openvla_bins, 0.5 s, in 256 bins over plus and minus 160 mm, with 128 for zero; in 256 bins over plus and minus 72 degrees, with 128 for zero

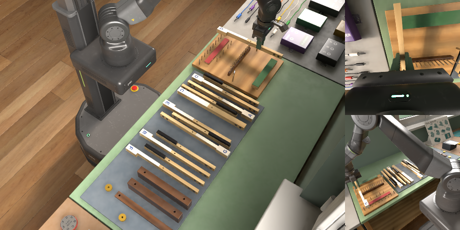R 383 -307 1622, 3 58 81, -59 67 -46, 12. Base. Camera 1258, -1 -56 -83

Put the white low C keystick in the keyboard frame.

128 133 135 128 128 128 1 128 128 128
